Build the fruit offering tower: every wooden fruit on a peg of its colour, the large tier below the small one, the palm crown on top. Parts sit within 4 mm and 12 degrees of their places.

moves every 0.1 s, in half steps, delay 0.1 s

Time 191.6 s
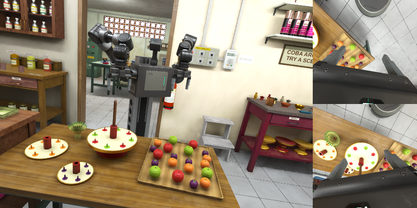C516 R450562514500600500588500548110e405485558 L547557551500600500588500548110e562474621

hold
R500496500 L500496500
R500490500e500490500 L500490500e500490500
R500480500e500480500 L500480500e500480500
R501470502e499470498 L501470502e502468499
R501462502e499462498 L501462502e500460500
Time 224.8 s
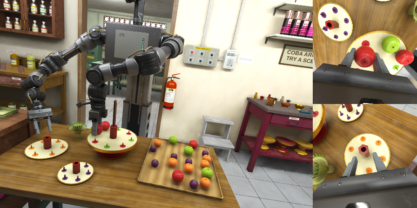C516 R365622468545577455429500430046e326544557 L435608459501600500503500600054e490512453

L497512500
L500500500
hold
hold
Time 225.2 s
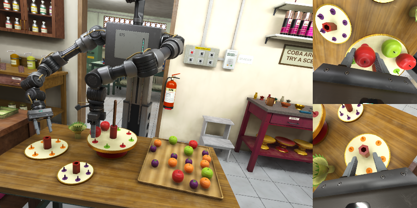C516 R365622468545577455429500430046e326544557 L434611459500600500503500600054e488515455

hold
L502516499
L503534500
L501542502
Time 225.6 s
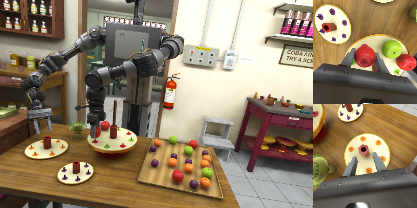C516 R365622468545577455429500430046e326544557 L434613459500600500503500600054e488515455

L500534500
L500520500
hold
hold
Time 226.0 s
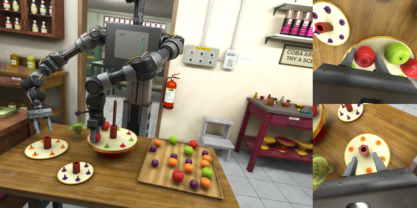C516 R365622468545577455429500430046e326544557 L434618459500600500503500600054e487520457

hold
L502500499500500500512
hold
hold
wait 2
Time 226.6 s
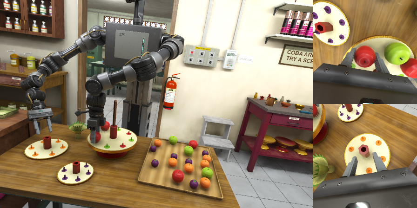C516 R365622468545577455429500430046e326544557 L434618459500600500503500600054e487519457

hold
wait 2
L501488502
L501464502
L510438497
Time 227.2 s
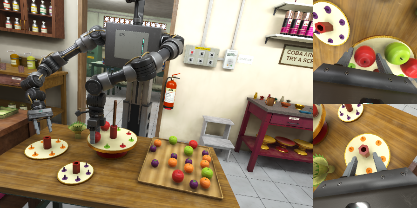C516 R365622468545577455429500430046e326544557 L434618459500600500503500600066e487519457

L526422491
L557432481500496500500
L588456471500494500500
L612482471502490499500
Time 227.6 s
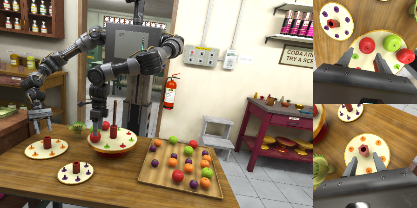C516 R365622468545577455429500430046e326544557 L439605458500600500502501600066e494511451

L618496482502490499500
L621504498502488499500e612496481
L620508512500488500500e613498489
L619510520500488500500
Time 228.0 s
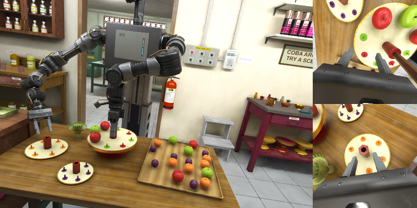C516 R365622468545577455429500430046e326544556 L461603454500600500495500600066e516509446

L620512525500488500500
L615512528502488499500
L615512531502488499500
L615512534500488500500
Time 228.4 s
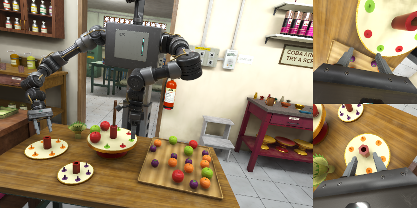C516 R365622468545577455429500430046e327544556 L484605458500600500487500599066e538510446

L616514536500488500500
L616514538500488500500
L616514538500488500500
L614516540502488499500e610498554
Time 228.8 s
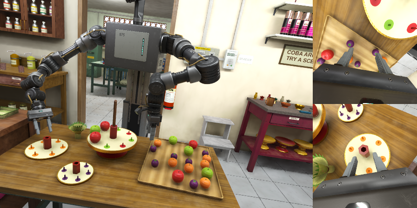C516 R365622468545577455429501430046e327544556 L504607464500600500480500598066e560511452

L614516540502488499500e610492562
L612518540500488500500e607490572
L613520541500488500500
L612524540500488500500
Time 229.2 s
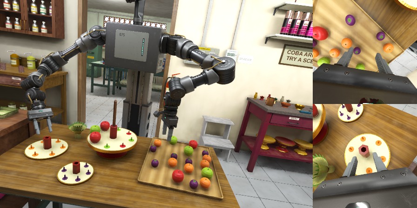C516 R365622468545577455429500430046e327544556 L529610473500600500471500596066e582510464

L612526540500488500500
L606532536500490500500
L603542536500492500500
L585548530500494500500
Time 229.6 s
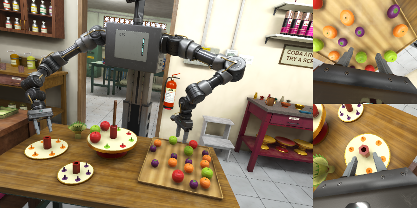C516 R365622468545577455429500430046e327544556 L551616480500600500463500593066e601508482

L562554521
L533544511498498501500
L514524504
hold
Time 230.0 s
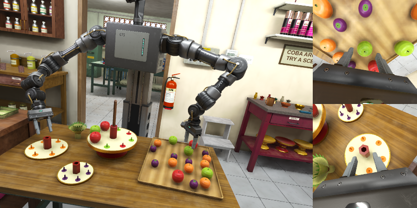C516 R365622468545577455429500430046e326544556 L564625485500600500461500592066e606508490

hold
hold
L500500500
L500504500
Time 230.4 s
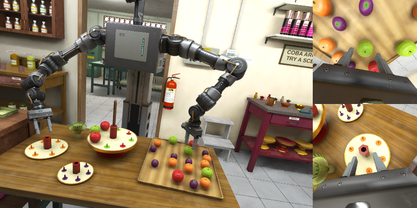C516 R365622468545577455429500430046e327544556 L565626485500600500460500592066e606508491

L498528501
L498552501
L498562501
L500554500e475534479
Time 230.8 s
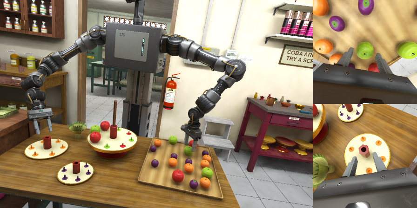C516 R365622468545577455429500430046e327544556 L564631485500600500460500592066e605512489

L500534500e482520484
Le492508494
hold
hold
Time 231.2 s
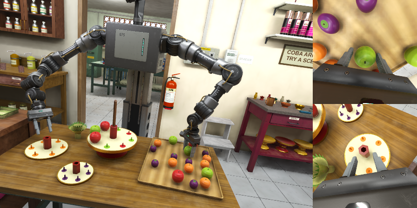C516 R365622468545577455429500430046e327544556 L564639485500600500460500592066e601516487

hold
L500500500502500499460
L500500500502500499460
L500500500500500500460
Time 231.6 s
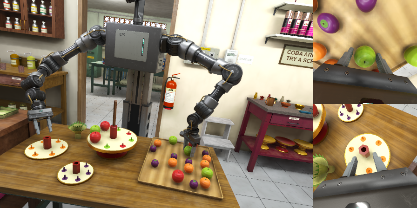C516 R365622468545577455429500430046e327544556 L565639485500600500460500592066e601516487

L500500500500498500460
L501500502500498500490
L500500500500500500490
L500486500500500500490
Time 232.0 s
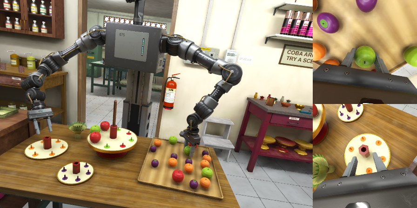C516 R365622468545577455429500430046e327544556 L564639485500600500460500592053e601517487

L497464500
L480444504
L451436510
L420438517
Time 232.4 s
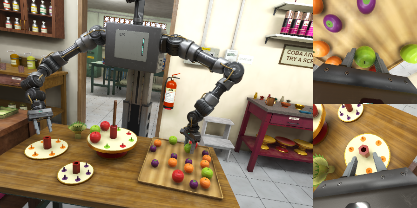C516 R365622468545577455429500430046e327544556 L563633485500600500460500592053e603513488

L403446519
L393456522
L393462522e420532421
L390466525e396536407
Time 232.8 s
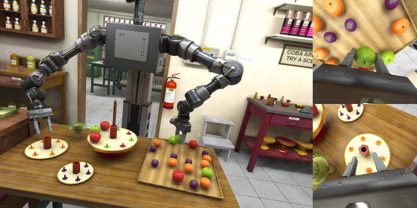C516 R365622468545577455429500430046e327544556 L549623489500600500460500592053e598515481

L389468523e370536401
L389470523e348534406
L387470524e326528411
L389472523e312520425
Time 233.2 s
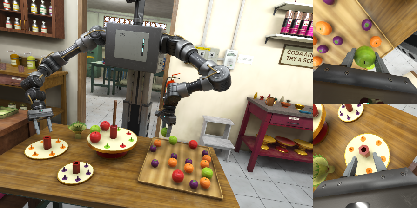C516 R365622468545577455429500430046e326544557 L525615494500600500460500592053e574521463

L389474523e302506439
L387474521e293482452
L386474523e301472471
L386476520500500500500e315458488
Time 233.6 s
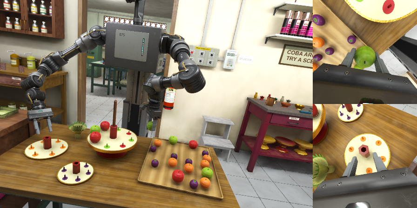C516 R365622468545577455429500430046e326544556 L503610498500600500460500592053e536523450

L385476518e334452504
L384480514e357454513
L385484513e389470520
L389494507
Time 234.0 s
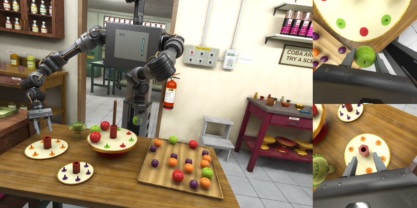C516 R365622468545577455429500430046e327544556 L483606501500600500460500592053e503514450

L392504499
L411520497
L441534498
L470534499
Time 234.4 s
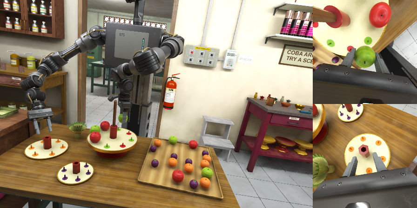C516 R365622468545577455429500430046e326544556 L459606502501600500460500592053e488513454

L490520498
hold
hold
L501500502
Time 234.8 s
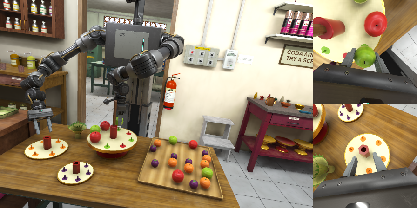C516 R365622468545577455429500430046e326544556 L455611501500600500460500592053e487516456

hold
hold
L500518500
L500534500
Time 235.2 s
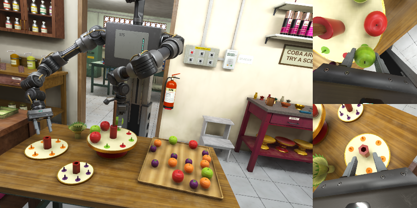C516 R365622468545577455429500430046e326544556 L455611502500600500460500592053e487517456

L503542500
L500532500
L500520500
hold
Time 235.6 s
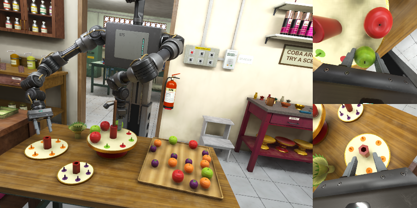C516 R365622468545577455429500430046e326544556 L456618502500600500460500592053e488522458

hold
L500500500
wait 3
L500500500500500500514
hold
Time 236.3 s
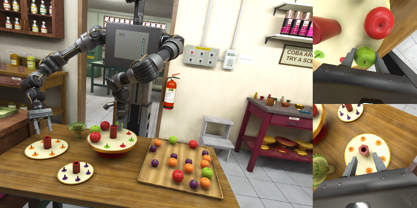C516 R365622468545577455429500430046e327544556 L455618502500600500460500592053e489522458

hold
hold
L501498502
L501480502
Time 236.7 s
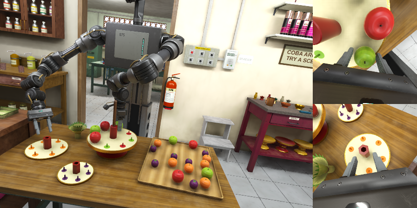C516 R365622468545577455429500430046e326544556 L455619501500600500460500592067e489522458

L503458500
L518440503500498500500
L540438508500494500500
L570472512499486498500
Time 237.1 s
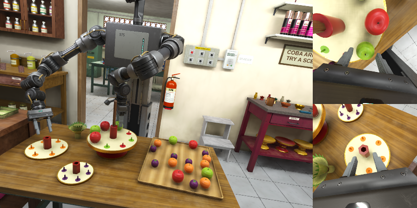C516 R365622468545577455429500430046e326544556 L458610502500600500459500591067e488518456

L591516515500476500500
L606550518500470500500
L606558518500468500500
L608554516500468500500
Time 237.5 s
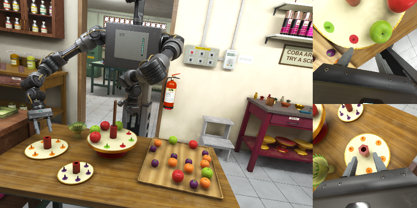C516 R365622468545577455429500430046e326544556 L475613505500600500445500584067e498521453

L612544518502468499500e606550502
L614532517500470500500e623544506
L618522516500468500500e649544516
L622510515500468500500e677536527
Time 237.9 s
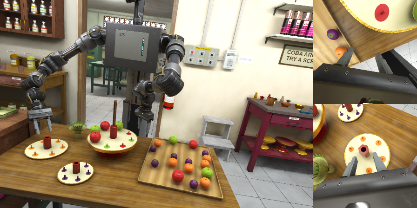C516 R365622468545577455429500430046e326544556 L497621508500600500429500570067e518531454

L621502513500468500500e692522542
L621496513500470500500e705498558
L618494513500468500500
L618496513500470500500
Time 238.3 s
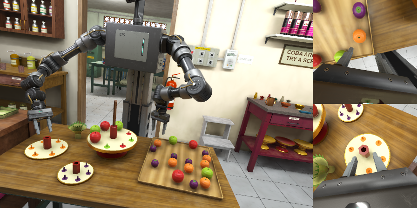C516 R365622468545577455429500430046e326544556 L520622511500600500415500553067e555536461

L615502513500472500500
L593518508500480500500
L566532504498488501500
L534528500
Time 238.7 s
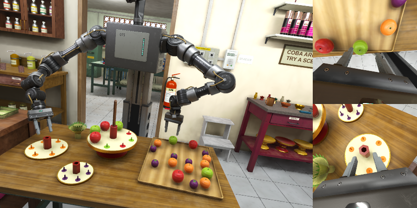C516 R366622468545577455429500430046e326544556 L541624513501600500407500538067e593527483

hold
L499502498
hold
hold
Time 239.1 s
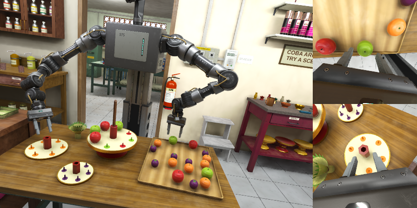C516 R365622468545577455429501430046e326544557 L544626513500600500407500537067e599525489

L499528498
L497554497
L499564498
L499554498
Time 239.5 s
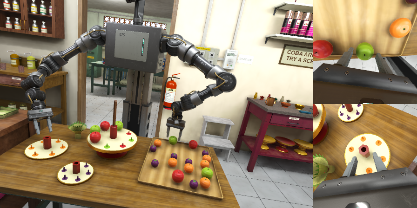C516 R365622468545577455429500430046e327544556 L544633513500600500407500537067e598528490

L500532500
hold
L500502500
hold
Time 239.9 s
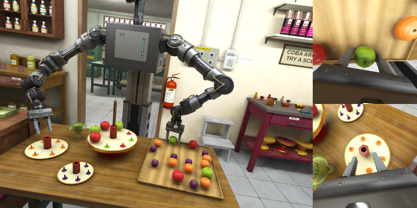C516 R365622468545577455429500430046e327544556 L544639513500600500407500537067e596532490

hold
L500498500500498500460
L500498500500498500460
L500500500500500500460
L500500500500500500460
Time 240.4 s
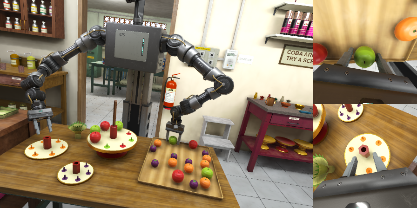C516 R365622468545577455429500430046e327544556 L544639513500600500407500536060e596532490

L500500500500500500490
L500500500500500500490
L500488500500500500490e498492491
L499466498
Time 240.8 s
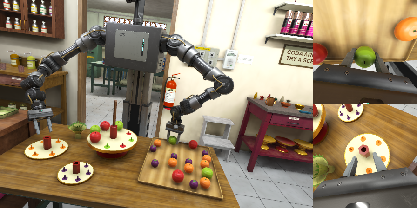C516 R365622468545577455429500430046e327544556 L544639513500600500407500536053e596532490

L481444487
L457434474
L434436456
L420444442502502499500
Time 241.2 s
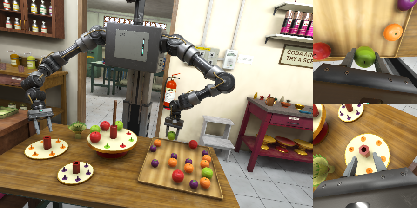C516 R365622468545577455429500430046e327544556 L540630511499600500407500536053e595528486

L413452434
L411460431500502497500e370492392
L409464432e372482407
L407466432499502498500e379476421
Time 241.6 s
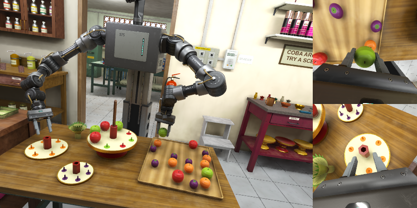C516 R365622468545577455429500430046e327544556 L522619497500600500407500537053e575528467

L408468434e393470438
L405470434500502500500e404468448
L407472432e413466458
L406472435e410456461
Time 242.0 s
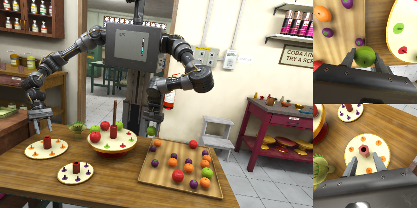C516 R365622468545577455429500430046e327544556 L504613484500600500408500538053e553523454

L405472434500502500500e409446464
L405474434e413452471
L403476435e422466482
L403478435e424472488
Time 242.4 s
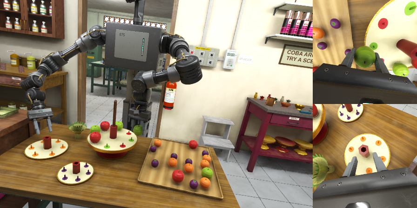C516 R365622468545577455429500430046e327544556 L487608473501600500408500539053e536514447

L403480435498502501500
L402486436
L404496442
L407508445
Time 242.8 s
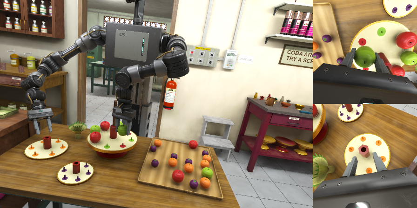C516 R365622468545577455429500430046e326544556 L466605459500600500408500540053e521509445

L424522457
L449536470
L474534485498502501500
L492520494
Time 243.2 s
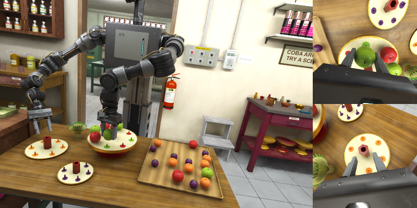C516 R365622468545577455429501430046e326544556 L452609451500600500408500540053e506511448

hold
hold
hold
L500518503
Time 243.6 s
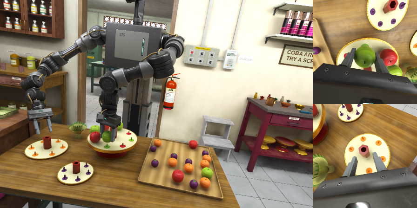C516 R365622468545577455429500430046e327544556 L452611450500600500409500541053e505513448

L500534503
L501542504
L500532500500500500500
L503522503
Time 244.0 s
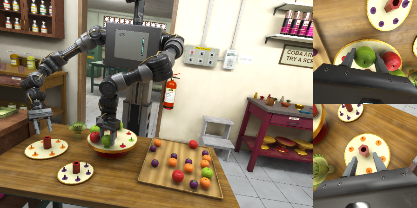C516 R365622468545577455429500430046e326544556 L452617450500600499409500541053e504516450

hold
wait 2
L500500500500500500500
hold
hold
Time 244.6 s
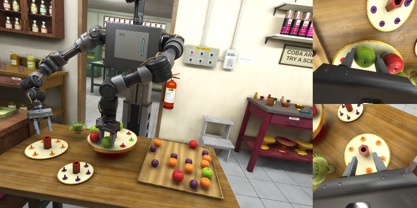C516 R365622468545577455429500430046e327544556 L451618450500600500409500541053e504518450

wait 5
L500500500500500500513
hold
hold
hold
hold
